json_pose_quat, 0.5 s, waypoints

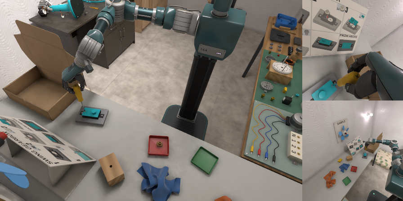R 546 -509 993, 1 4 -100, 62 -79 -3, 22, tips 14 26 124, 23 63 125, 6 64 125, -10 43 56, -22 42 51. Base. Camera 1000 -4 1645, -62 -20 -76, -36 93 5
{"arm": {"position": [0.546, -0.509, 0.993], "rotation": [0.020, -0.945, -0.326, -0.010], "gripper": 0.022, "thumb": [0.014, 0.026, 0.124], "index": [0.023, 0.063, 0.125], "middle": [0.006, 0.064, 0.125], "ring": [-0.010, 0.043, 0.056], "little": [-0.022, 0.042, 0.051]}, "base": [0.000, 0.000, 0.000]}

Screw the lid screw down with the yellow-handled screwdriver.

{"arm": {"position": [0.543, -0.510, 0.993], "rotation": [0.013, -0.987, 0.161, -0.009], "gripper": 0.007, "thumb": [0.017, 0.047, 0.118], "index": [0.022, 0.053, 0.122], "middle": [0.006, 0.054, 0.121], "ring": [-0.011, 0.042, 0.056], "little": [-0.021, 0.041, 0.052]}}
